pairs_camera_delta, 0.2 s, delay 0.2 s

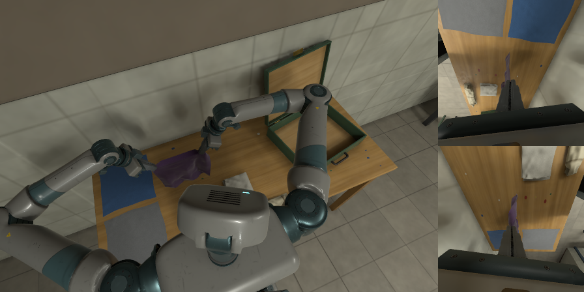R -76 20 1024, -36 51 78, 10 86 -51, 3. L -283 90 987, 34 27 90, -60 -68 42, 3. Base. Camera 1168, -4 -54 -84

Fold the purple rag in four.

R: position x=+25 y=+57 z=-32 rotation rx=-7.8 ry=+1.4 rz=-3.0 grip=+1 | L: position x=+23 y=+59 z=-31 rotation rx=-7.7 ry=+3.3 rz=+0.1 grip=+1 | base forward=+0 left=+0 turn_left=+0.0
